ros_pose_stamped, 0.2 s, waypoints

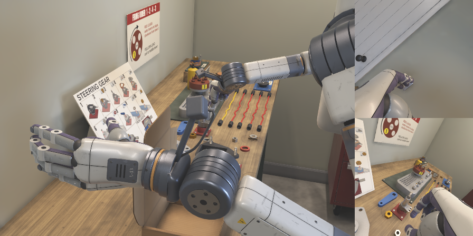R 587 -387 173, 30 -8 -95, 48 -85 22, 7, tips 15 30 123, 16 61 124, 6 43 72, -10 40 64, -21 39 58. L 399 467 458, 91 -40 3, -40 -91 -9, 96, tips 15 12 123, 21 -106 124, 4 -106 125, -13 -107 122, -28 -104 102. Base. Camera -20 886 725, 46 -79 -39, -86 -51 2
right_pose: {position: {x: 0.5869, y: -0.3871, z: 0.1731}, orientation: {x: 0.952, y: 0.262, z: 0.134, w: 0.079}}
right_gripper: {position: 0.0067}
right_thumb: {thumb_x: 0.0153, thumb_y: 0.0305, thumb_z: 0.1227}
right_index: {index_x: 0.0158, index_y: 0.0609, index_z: 0.1238}
right_middle: {middle_x: 0.0064, middle_y: 0.0434, middle_z: 0.0718}
right_ring: {ring_x: -0.0098, ring_y: 0.0403, ring_z: 0.0641}
right_little: {little_x: -0.0210, little_y: 0.0393, little_z: 0.0581}
left_pose: {position: {x: 0.3992, y: 0.4667, z: 0.4577}, orientation: {x: 0.675, y: -0.174, z: 0.708, w: 0.116}}
left_gripper: {position: 0.0960}
left_thumb: {thumb_x: 0.0150, thumb_y: 0.0120, thumb_z: 0.1231}
left_index: {index_x: 0.0211, index_y: -0.1056, index_z: 0.1242}
left_middle: {middle_x: 0.0040, middle_y: -0.1062, middle_z: 0.1253}
left_ring: {ring_x: -0.0126, ring_y: -0.1069, ring_z: 0.1215}
left_little: {little_x: -0.0282, little_y: -0.1044, little_z: 0.1022}
base: {forward: 0.0000, left: 0.0000, turn_left: 0.000}

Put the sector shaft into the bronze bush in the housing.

right_pose: {position: {x: 0.6175, y: -0.4272, z: 0.1767}, orientation: {x: 0.972, y: 0.207, z: 0.100, w: 0.053}}
right_gripper: {position: 0.0154}
right_thumb: {thumb_x: 0.0153, thumb_y: 0.0249, thumb_z: 0.1238}
right_index: {index_x: 0.0153, index_y: 0.0683, index_z: 0.1251}
right_middle: {middle_x: 0.0063, middle_y: 0.0435, middle_z: 0.0748}
right_ring: {ring_x: -0.0099, ring_y: 0.0403, ring_z: 0.0657}
right_little: {little_x: -0.0211, little_y: 0.0388, little_z: 0.0603}
left_pose: {position: {x: 0.3996, y: 0.4666, z: 0.4579}, orientation: {x: 0.675, y: -0.174, z: 0.708, w: 0.116}}
base: {forward: -0.0003, left: 0.0000, turn_left: 0.000}
